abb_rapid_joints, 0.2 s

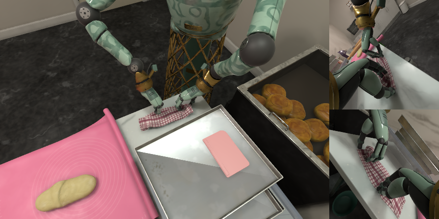R joints 57 40 65 102 7 25 -120, 317 -70 712, 2 2 -100, 57 82 3, 0, tips 12 38 103, 19 39 104, 4 38 104. L joints 80 0 17 113 -17 59 -43, 258 32 715, 3 -3 -100, -66 75 -4, 38, tips 12 -14 104, 18 -64 105, 3 -65 105. Torso joints 693. Camera 682 93 1355, -50 -18 -85, -32 95 -1
T_ROB_R: MoveAbsJ [57.4,40.4,64.6,101.7,6.6,24.6,-119.9], vmax, fine, tool0;
T_ROB_R: g_MoveTo 0.0;
T_ROB_R: Set_thumb [11.9,38.0,103.4];
T_ROB_R: Set_index [19.4,38.7,104.4];
T_ROB_R: Set_middle [4.2,38.5,104.2];
T_ROB_L: MoveAbsJ [79.6,0.3,17.3,113.1,-17.5,59.0,-43.3], vmax, fine, tool0;
T_ROB_L: g_MoveTo 37.9;
T_ROB_L: Set_thumb [12.4,-14.0,104.1];
T_ROB_L: Set_index [17.8,-64.3,105.2];
T_ROB_L: Set_middle [3.2,-64.7,105.2];
Set_torso [692.6];

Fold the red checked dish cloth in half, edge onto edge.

T_ROB_R: MoveAbsJ [57.3,40.4,64.6,101.5,6.5,24.5,-119.9], vmax, fine, tool0;
T_ROB_R: g_MoveTo 0.4;
T_ROB_R: Set_thumb [14.1,51.1,97.8];
T_ROB_R: Set_index [15.8,27.8,98.7];
T_ROB_R: Set_middle [4.2,34.5,102.0];
T_ROB_L: MoveAbsJ [79.6,0.5,17.1,113.5,-17.7,59.5,-43.3], vmax, fine, tool0;
T_ROB_L: g_MoveTo 44.0;
T_ROB_L: Set_thumb [12.4,-11.4,104.0];
T_ROB_L: Set_index [17.8,-67.4,105.2];
T_ROB_L: Set_middle [3.2,-67.9,105.2];
